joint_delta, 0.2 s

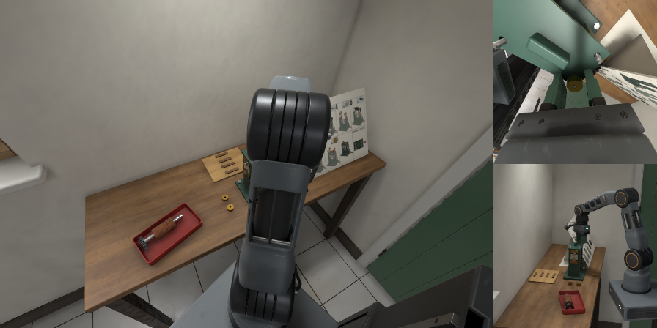R joints 56 14 103 0 63 -84, 296 -352 965, -1 0 -100, 48 -88 0, 33. Torso joints 414. Base. Head -45 46. Camera -3 109 1443, 49 -49 -72, -71 -70 0

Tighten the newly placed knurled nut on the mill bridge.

R499499501499499392467 B500500500
